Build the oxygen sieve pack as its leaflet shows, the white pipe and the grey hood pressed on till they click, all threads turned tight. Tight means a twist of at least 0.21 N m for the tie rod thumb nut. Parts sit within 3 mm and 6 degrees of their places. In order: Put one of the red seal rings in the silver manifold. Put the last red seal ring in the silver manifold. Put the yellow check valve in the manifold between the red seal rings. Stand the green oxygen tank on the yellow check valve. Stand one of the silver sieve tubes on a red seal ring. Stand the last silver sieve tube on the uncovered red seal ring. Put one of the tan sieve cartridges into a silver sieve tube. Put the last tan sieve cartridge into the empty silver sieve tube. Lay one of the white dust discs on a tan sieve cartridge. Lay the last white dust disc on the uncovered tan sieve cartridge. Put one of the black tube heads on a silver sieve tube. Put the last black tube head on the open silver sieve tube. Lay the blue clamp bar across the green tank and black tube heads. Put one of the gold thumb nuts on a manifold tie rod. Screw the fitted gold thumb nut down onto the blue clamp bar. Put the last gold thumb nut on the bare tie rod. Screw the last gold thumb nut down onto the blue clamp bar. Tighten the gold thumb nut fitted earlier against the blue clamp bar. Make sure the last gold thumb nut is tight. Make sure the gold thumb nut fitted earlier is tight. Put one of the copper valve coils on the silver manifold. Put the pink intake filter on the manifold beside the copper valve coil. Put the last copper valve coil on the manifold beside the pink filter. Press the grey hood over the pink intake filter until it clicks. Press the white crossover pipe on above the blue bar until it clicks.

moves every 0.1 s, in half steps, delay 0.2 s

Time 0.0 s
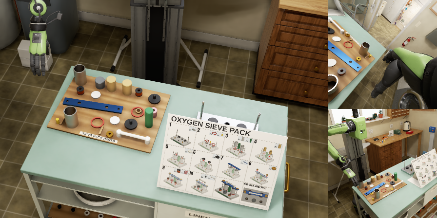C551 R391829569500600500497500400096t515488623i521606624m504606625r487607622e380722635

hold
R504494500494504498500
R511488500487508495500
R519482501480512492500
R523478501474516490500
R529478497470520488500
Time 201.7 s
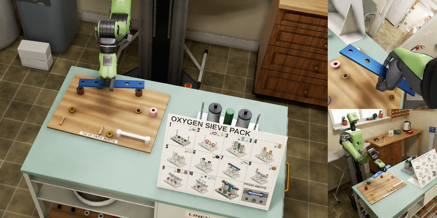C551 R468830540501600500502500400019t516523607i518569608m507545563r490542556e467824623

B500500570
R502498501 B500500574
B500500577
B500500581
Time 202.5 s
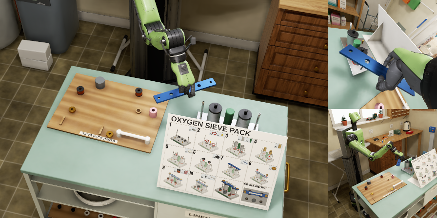C551 R543830537500600500545500411019t516523607i518569608m507545563r490542556e507824612

B500500587
B500500586
B500500584
B500500582
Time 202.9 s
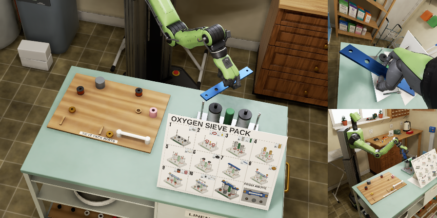C551 R585830551500600500566500425019t516523607i518569608m507545563r490542556e530824614

B500500579
B500500575
B500500571
B500500566
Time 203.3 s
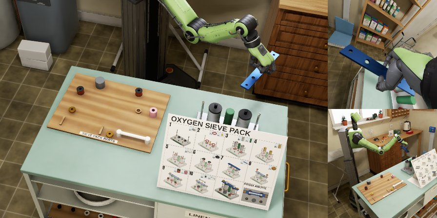C551 R618830573500600500582500443019t516523607i518569608m507545563r490542556e551824622

B500500560
B500500554
R498498499 B500500548
B500500542
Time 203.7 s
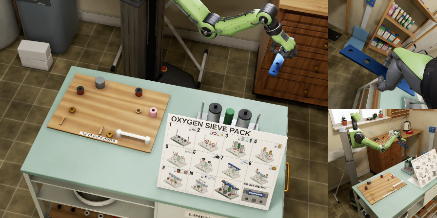C551 R641830594500600500591500458019t516523607i518569608m507545563r490542556e566824630

B500500535
B500500528
B500500521
R498498499 B500500513
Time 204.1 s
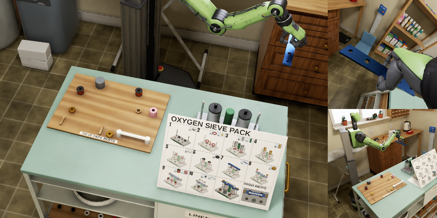C551 R652830609500600500595500468019t516523607i518569608m507545563r490542556e573824637

hold
hold
hold
R482498480500508500500 B500500500
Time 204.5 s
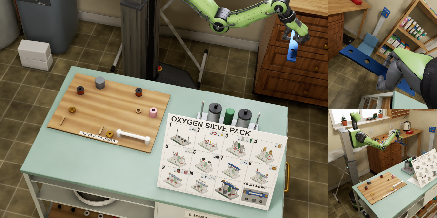C551 R654830612500600500596500471019t516523607i518569608m507545563r490542556e575824638

R463498457500518500500
R444500436500526500500
R433502426500532500500
R429504420500536500500
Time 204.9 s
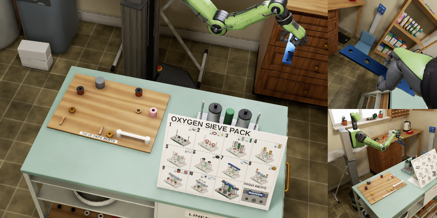C551 R647830604500600500592500460019t517523607i518569608m507545563r490542556e571827633

R431504420500536500500
R432506423500536500500
R432506423500538500500
R432506423499538502500
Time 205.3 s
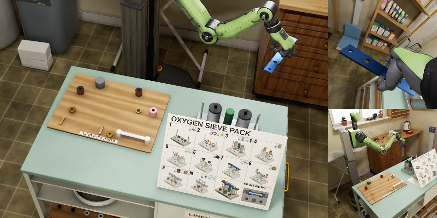C551 R633832588501600500578499437019t517523607i518569608m507545563r490542556e562831623

R434504424499536502500
R437504427499536502500
R438504430500538500500
R436504429500538500500
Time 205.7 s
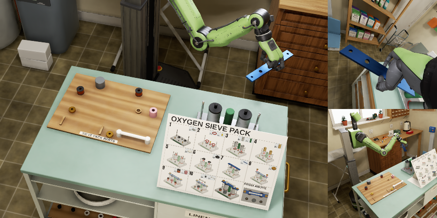C551 R620833572500600500558500419019t517523607i518569608m507545563r490542556e552831613

R435506431499536502500
R437506432497536501500
R439504432498538499500
R440504431500538500500
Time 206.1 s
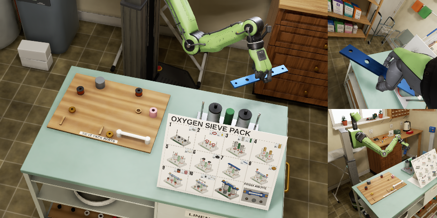C551 R607835557500600500534500406019t517523607i518569608m507545563r490542556e543829604

R437504432499536502500
R435504431499536502500
R435504431500536500500
R434502428498538499500
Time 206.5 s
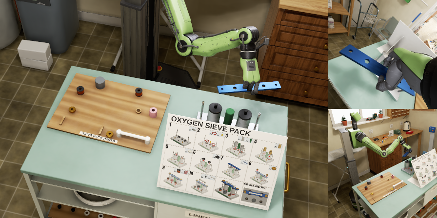C551 R594836543499600500507500400019t517523607i518569608m507545563r490542556e536825597

R434502428498536499500
R442500436500530500500
R455500452500522500500
R474498474
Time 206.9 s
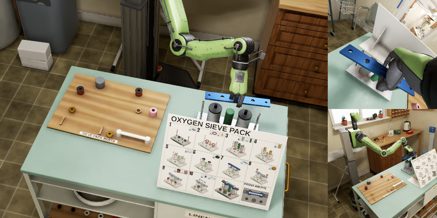C551 R582837528500600500482500402019t517523607i518569608m507545563r490542556e531820591

hold
R497498501500500500500
hold
hold
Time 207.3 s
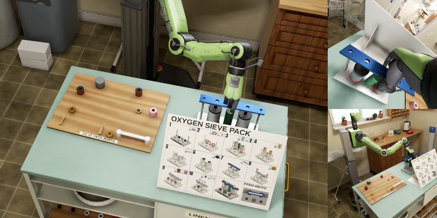C551 R578837524499600500477500403019t517523607i518569608m507545563r490542556e530818590

R499498502
hold
hold
R500496504
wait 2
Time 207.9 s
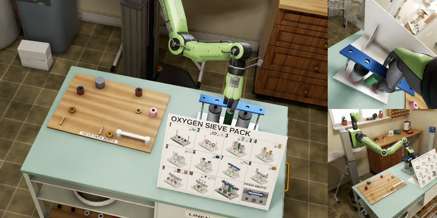C551 R578837525499600500477500403019t517523607i518569608m507545563r490542556e530818590

hold
R500506500
R500514500500502500500
R500520500
R502520501
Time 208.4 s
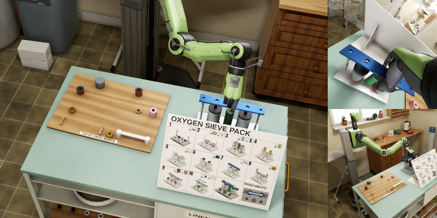C551 R578838525499600500476500403019t517523607i518569608m507545563r490542556e529819590

R502522501
R500522500
R499520502
R499516502
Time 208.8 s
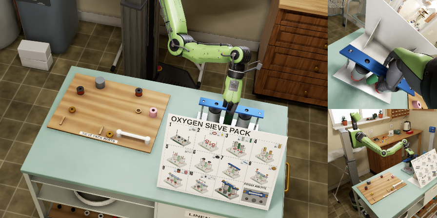C551 R578843524499600500476500403019t517523607i518569608m507545563r490542556e529821591

hold
hold
R502498501
hold
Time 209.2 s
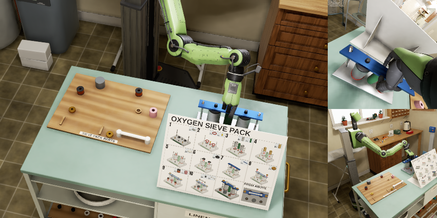C551 R578846525500600500476500403019t517523607i518569608m507545563r490542556e528822592

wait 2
Rt500507497i501492497
Rt501500500i500499500
Rt500498500i500501500
Rt500497500i500503500
Rt499497500
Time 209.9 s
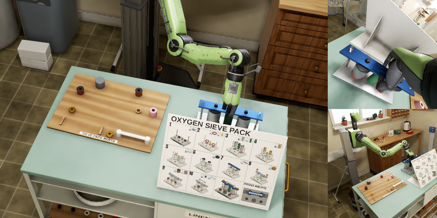C551 R578845525500600500476500403021t517522607i517570608m507545563r490542556e528822592

Ri500502500
Rt500500499i500502500m500499504r500499503
Ri499502499m500500506r500498506
R500486500m500500506r500498507
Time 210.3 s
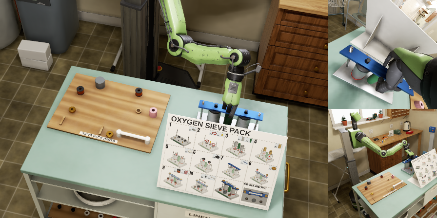C551 R578845525500600500476500403025t516519607i518573608m507544564r490542556e528822592

R500460500500500500500t500501500m500500506r500499506
R500430500m500499505r500500504
R499406502500496500500
R499394502500492500500
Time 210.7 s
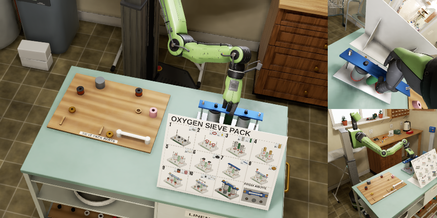C551 R578838524500600500476500403024t517520606i517574607m507544572r490540565e530819590

R499390502500488500500m500500501r500500501
R500390500500486500500
R500390500500482500500
R499400502499486497500
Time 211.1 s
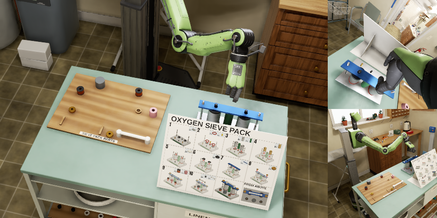C551 R578815525500600500484499401024t516520606i517574607m507543574r490540566e534809586

R497414501494492493500
R497440501492498493500
R499474502
hold
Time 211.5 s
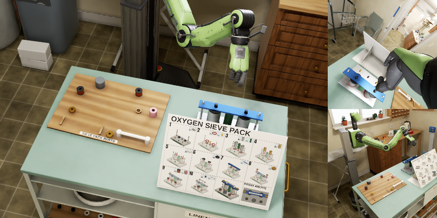C551 R578797525504600496490497401024t517520606i517574607m507543574r490540566e537800584

hold
R500500500
hold
hold
R501500498
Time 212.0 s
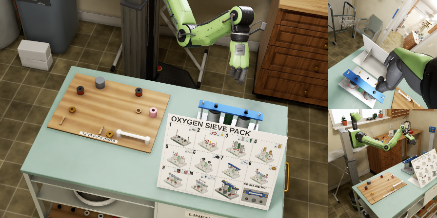C551 R578796525504600496490496401024t517520606i517574607m507543574r490540566e537800584

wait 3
Rt500500501i499501502
Rt501495508i499507510
Rt502485516i498519517
Rt500474515i499524513
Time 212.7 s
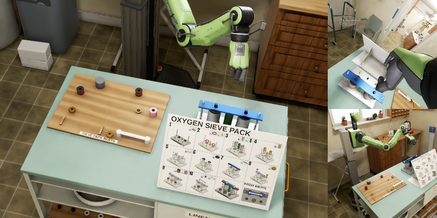C551 R578796524504600496490496401026t517519609i516577612m507543574r490540566e537800584

Rt499475507i501518505
Rt498484501i501511500
Rt498493499
hold
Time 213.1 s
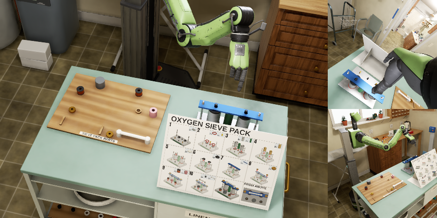C551 R578796524504600496490496401068t517491624i515603624m507543574r490540566e537800584

Rt499499500i500501500
B500500498
B500500492
B500500481
R498498499 B500500469
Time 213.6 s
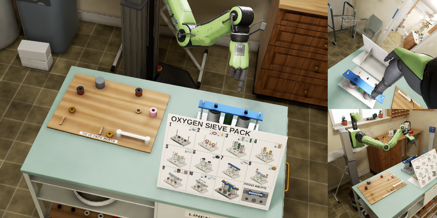C551 R578796524504600496490496401072t515488623i515606624m507543574r490540566e536800583

R496498499 B500500457
R496498499 B500500448
B500500439
B500500432
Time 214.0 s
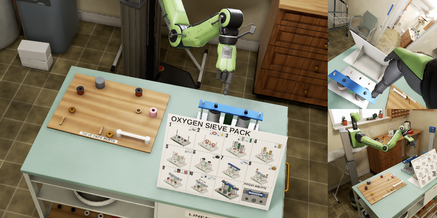C551 R559796518503600496480496402072t515488623i515606624m507543574r490540566e521800581

B500500426
R497498501 B500500423
B500500421
B500500419
